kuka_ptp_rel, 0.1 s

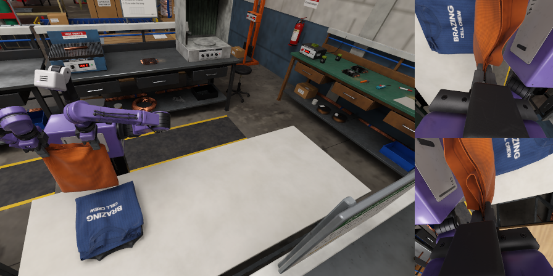R joints 156 35 73 106 20 -128 23, 295 -97 1244, -14 0 -99, 99 2 -14, 9. L joints 131 38 101 107 85 146 117, 292 102 1244, -14 0 -99, -99 -1 14, 7. Torso joints 731. Base. Camera 1036 367 1909, -70 25 -67, 28 96 7

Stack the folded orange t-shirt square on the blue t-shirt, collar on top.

R: GRIP(4.8)
L: GRIP(7.0)
SET_base({forward 4.2, left 0.1, turn_left 1.93})
